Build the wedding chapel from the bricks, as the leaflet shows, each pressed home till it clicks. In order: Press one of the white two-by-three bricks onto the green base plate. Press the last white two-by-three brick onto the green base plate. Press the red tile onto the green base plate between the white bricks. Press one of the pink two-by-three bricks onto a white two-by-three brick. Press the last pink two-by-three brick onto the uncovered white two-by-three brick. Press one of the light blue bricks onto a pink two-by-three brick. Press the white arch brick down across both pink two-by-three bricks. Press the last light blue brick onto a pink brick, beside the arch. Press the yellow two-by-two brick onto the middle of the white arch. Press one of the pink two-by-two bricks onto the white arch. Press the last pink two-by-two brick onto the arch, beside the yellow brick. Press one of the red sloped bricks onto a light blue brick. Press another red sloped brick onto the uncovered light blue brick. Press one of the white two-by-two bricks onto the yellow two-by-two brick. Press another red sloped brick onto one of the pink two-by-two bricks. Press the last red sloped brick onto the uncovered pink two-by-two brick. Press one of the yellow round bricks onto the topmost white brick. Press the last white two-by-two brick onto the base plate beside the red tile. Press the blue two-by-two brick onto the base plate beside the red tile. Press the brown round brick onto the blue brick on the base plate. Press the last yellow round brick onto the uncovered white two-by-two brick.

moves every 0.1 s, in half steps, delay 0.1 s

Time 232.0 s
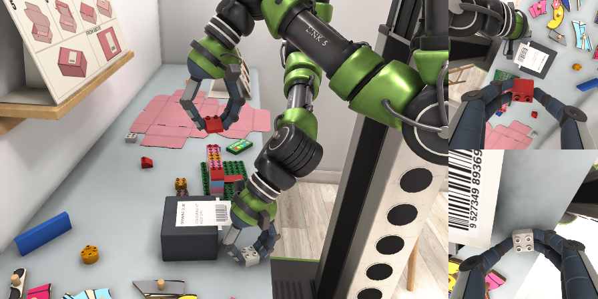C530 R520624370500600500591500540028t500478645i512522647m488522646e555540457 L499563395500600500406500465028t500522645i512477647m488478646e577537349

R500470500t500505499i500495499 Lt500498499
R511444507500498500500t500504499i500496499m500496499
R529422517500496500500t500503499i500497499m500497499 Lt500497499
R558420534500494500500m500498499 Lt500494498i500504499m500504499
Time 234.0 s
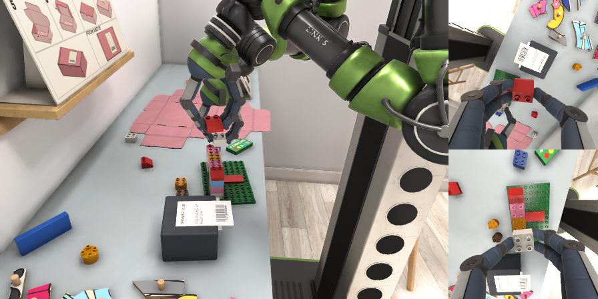C530 R502592435501600500599499512025t500479644i512522646m488522646e580539499 L499563395500600500406500465028t500523645i512477647m488477646e577537349

R497518503
R498514500i500477492
R500510500
hold
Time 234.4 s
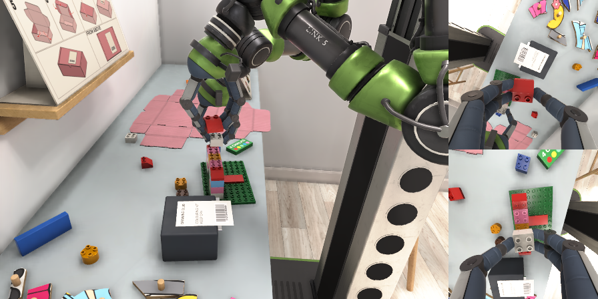C530 R501594436500600500599500511025t500479644i512522646m488522646e580539499 L499563395500600500406500465028t500523645i512477647m488477646e577537349

hold
hold
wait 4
R498512498501500496500
R495522495502502492500
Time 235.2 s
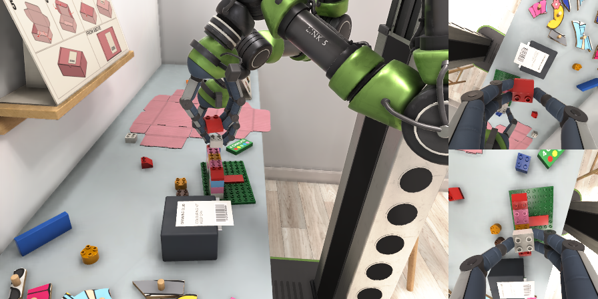C530 R501594436500600500599500511025t500479644i512522646m488522646e580539499 L499563395500600500406500465028t500523645i512477647m488477646e577537349

R495530495502502490500
R497532495
R500530498
R500526500
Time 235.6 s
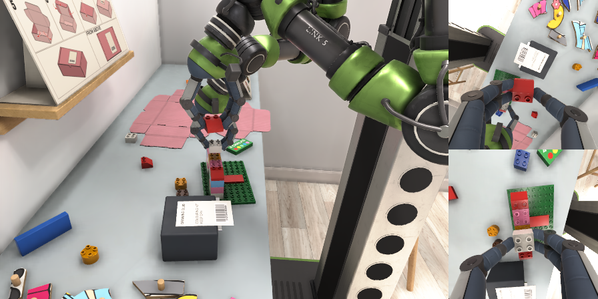C530 R501599436504600501599496510025t500479644i512522646m488522646e578540496 L499563395500600500406500465028t500523645i512477647m488477646e577537349

R502522500
R502520500
R502522500
R500524500
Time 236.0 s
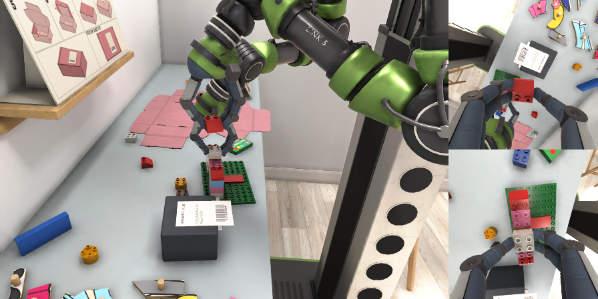C530 R500603436504600501599496510025t500480644i512522646m488522646e578540496 L499563395500600500406500465028t500523645i512477647m488477646e577537349

R502530500
R502530500
R502524500t500525489i500477492
R502516500500500500500
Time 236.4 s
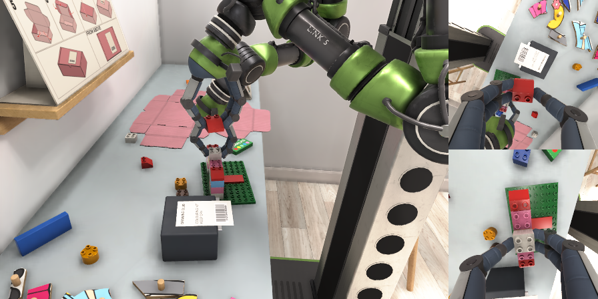C530 R500604436504600501599496510025t500480643i512522646m488522646e577540496 L500563395500600500406500465028t500523645i512477647m488477646e577537349

R502508500t500526488i500477491m500477492
R502502500
R502502500
R502502500
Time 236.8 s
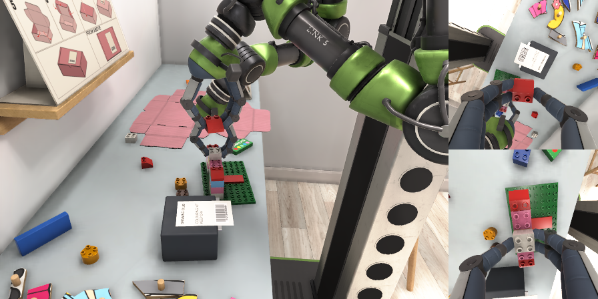C530 R500604436504600501599496510025t500480644i512522646m488522646e578540496 L500563395500600500406500465028t500523645i512477647m488477646e577538349

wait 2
Rt500520492i500482494m500482494
Rt500507498i500494499m500494499
Rt500499500i500501500m500501500
Rt500498500i500502500m500502500
Rt500497500i500503500m500503500
Rt500497500i500504500m500504500
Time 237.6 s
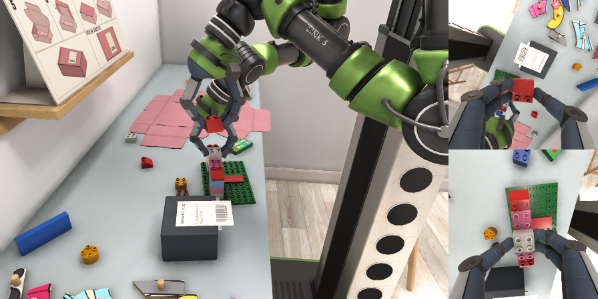C530 R500604436504600501599496510030t500477644i512524646m488524646e578540496 L499563395500600500406500465028t500523645i512477647m488477646e577538349

Rt500497500
Rt500497500i500503500
Rt500497501m500502500
Rt500497501
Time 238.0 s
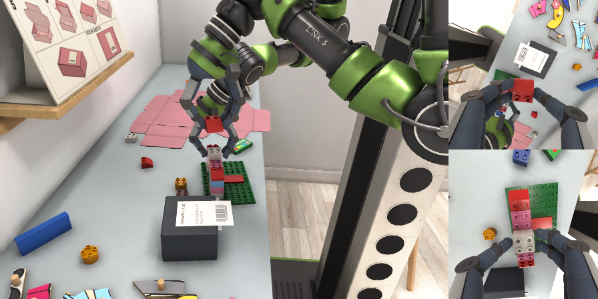C530 R501604436504600501599496510039t500472645i512528647m488528646e578540496 L499563395500600500406500465028t500523645i512477647m488477646e577538349

R500496500t500496501i500502500m500502500
R500480500500500502500
R498460502499502504500
R484442509499518506500
R465436517498536508500 L502502502
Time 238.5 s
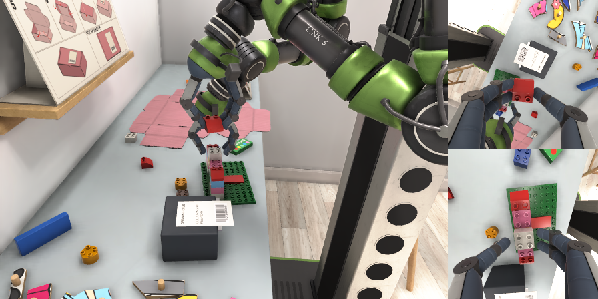C530 R500599436502600501600498508043t500470645i512530647m488530646e578540497 L499563395500600500406500465028t500523645i512477647m488477646e577537349

R442454528499558506500 L503512515500504500500
R422480535500572502500 L503526531500506500500
R409506541500582500500 L504548556500512500500
R400522543502584500500 L504568579500516500500
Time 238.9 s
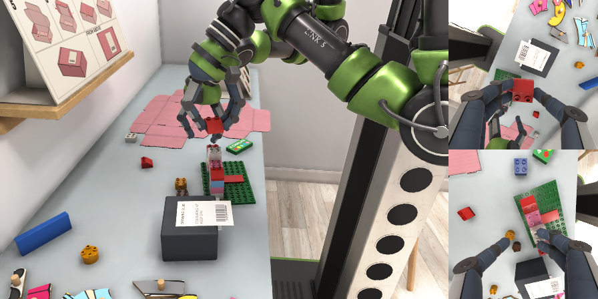C530 R489594441500600499596499473043t500470645i512530647m488530646e573542490 L500566399500600499405500468028t500523645i512477647m488477646e575538348

R396532544502586500500 L506586600500520500500
R392538543502586500500t500499500 L507594612502524500500
R389542544502586500500 L509594615502524500500
R392542543502586500500 L508588609502522498500
